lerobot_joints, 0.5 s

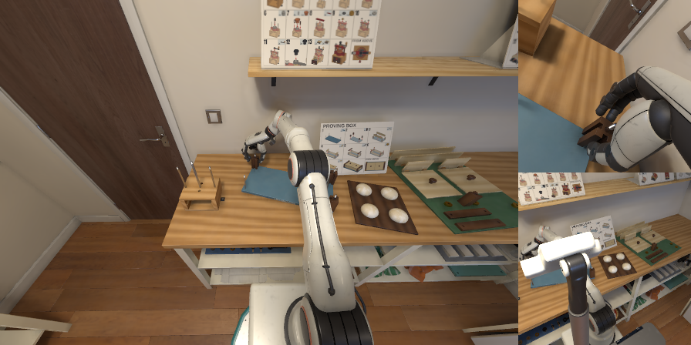R joints -4 58 47 18 77 -103, 810 185 965, 0 2 -100, 32 95 2, 48, tips 22 32 177, 34 101 178, 9 101 178, -14 57 92, -31 56 82. Torso joints 544. Base. Head 0 44. Camera 25 157 1615, 72 0 -70, 0 -100 0
{"j1.pos": -3.6, "j2.pos": 57.6, "j3.pos": 47.1, "j4.pos": 17.7, "j5.pos": 76.7, "j6.pos": -103.5, "grip.pos": 35, "thumb_x.pos": 21.9, "thumb_y.pos": 31.6, "thumb_z.pos": 176.8, "index_x.pos": 34.0, "index_y.pos": 101.0, "index_z.pos": 178.3, "middle_x.pos": 8.6, "middle_y.pos": 101.2, "middle_z.pos": 177.8, "ring_x.pos": -13.9, "ring_y.pos": 57.1, "ring_z.pos": 92.3, "little_x.pos": -30.9, "little_y.pos": 56.1, "little_z.pos": 81.9, "t1.pos": 544.2, "forward.pos": 0.0, "left.pos": 0.0, "turn_left.pos": 0.0, "pan.pos": 0.1, "tilt.pos": 44.0}

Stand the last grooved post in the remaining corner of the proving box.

{"j1.pos": -3.6, "j2.pos": 54.8, "j3.pos": 46.6, "j4.pos": 15.7, "j5.pos": 80.0, "j6.pos": -102.4, "grip.pos": 35, "thumb_x.pos": 21.8, "thumb_y.pos": 31.8, "thumb_z.pos": 176.8, "index_x.pos": 33.9, "index_y.pos": 101.1, "index_z.pos": 178.3, "middle_x.pos": 8.6, "middle_y.pos": 100.7, "middle_z.pos": 177.8, "ring_x.pos": -14.1, "ring_y.pos": 57.1, "ring_z.pos": 93.3, "little_x.pos": -30.4, "little_y.pos": 55.0, "little_z.pos": 84.5, "t1.pos": 544.3, "forward.pos": 0.0, "left.pos": 0.1, "turn_left.pos": 0.0, "pan.pos": 0.1, "tilt.pos": 44.0}
